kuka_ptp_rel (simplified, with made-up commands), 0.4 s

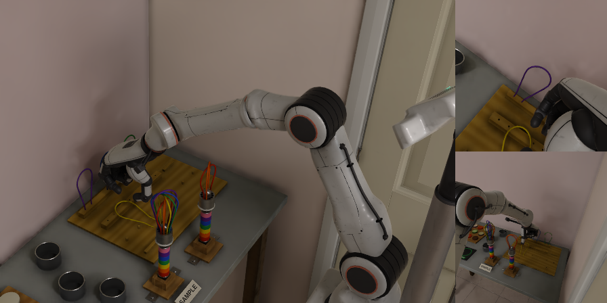R joints 4 26 98 1 26 -18, 730 -19 67, -6 0 -100, 100 1 -6, 22, tips 23 33 157, 25 91 156, 9 61 105, -14 57 94, -30 56 84. Torso joints 510. Base. Camera -148 1135 1395, 36 -69 -63, -86 -50 6

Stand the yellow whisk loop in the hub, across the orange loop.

PTP_REL {A1 0.61, A2 0.80, A3 -0.72, A4 3.28, A5 -0.13, A6 -3.82}
GRIP(7.1)
SET_thumb({thumb_x 0.7, thumb_y 6.4, thumb_z 0.2})
SET_index({index_x 0.0, index_y -2.3, index_z 0.2})
